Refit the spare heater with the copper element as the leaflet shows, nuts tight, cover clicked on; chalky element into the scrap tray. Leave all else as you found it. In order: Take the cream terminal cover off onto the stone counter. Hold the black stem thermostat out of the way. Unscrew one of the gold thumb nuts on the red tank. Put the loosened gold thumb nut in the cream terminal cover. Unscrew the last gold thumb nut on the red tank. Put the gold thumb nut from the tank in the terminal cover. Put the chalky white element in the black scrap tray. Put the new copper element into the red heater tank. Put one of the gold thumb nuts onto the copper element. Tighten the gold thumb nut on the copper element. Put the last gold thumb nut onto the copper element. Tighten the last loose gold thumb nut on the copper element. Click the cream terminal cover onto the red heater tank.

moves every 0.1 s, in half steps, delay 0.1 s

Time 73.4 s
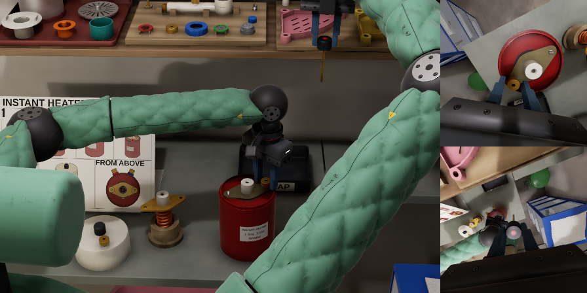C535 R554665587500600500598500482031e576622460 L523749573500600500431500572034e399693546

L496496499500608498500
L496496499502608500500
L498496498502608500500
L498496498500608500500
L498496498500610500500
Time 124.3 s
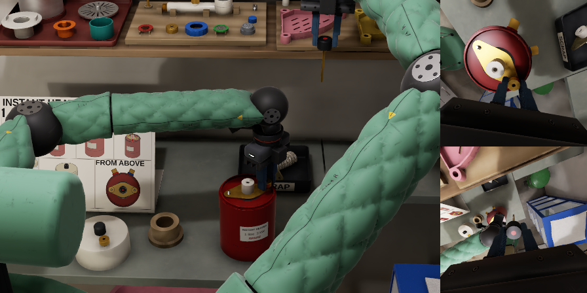C535 R554665586500600500598500482031e575622460 L524750573500600501574500567024e399690546

L496496499498610502500
L496496499500608502500
L496496499500610500500
L498496500500610500500
L498496500500608502500
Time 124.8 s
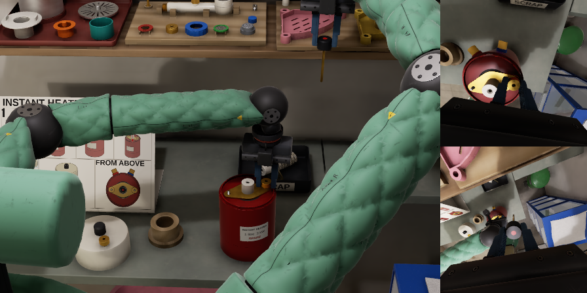C535 R554665586500600500598500482031e575622460 L524750573500600500596500472024e399691546

L498496500500610500500
L498496500500610500510
L498496500500552500500
L498496498500464500500
L498496498500408500500
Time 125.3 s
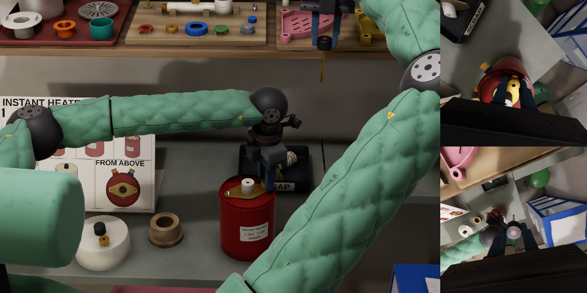C535 R554665586500600500598500482031e575622460 L524750573500600500542500409030e399692546

L497496496500392500500
L497496496502390500500
L497496496502392500500e516498496
L498496498500388500500
L498496498500388500500
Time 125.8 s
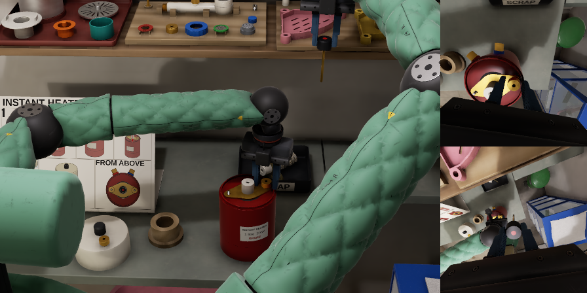C535 R554665586500600500598500482031e575622460 L524750573499600500598501479034e399691546

L498498498500390500500
L498496498502392498500
L497496496502390498500
L497496496500390500500
L497496496500392500500
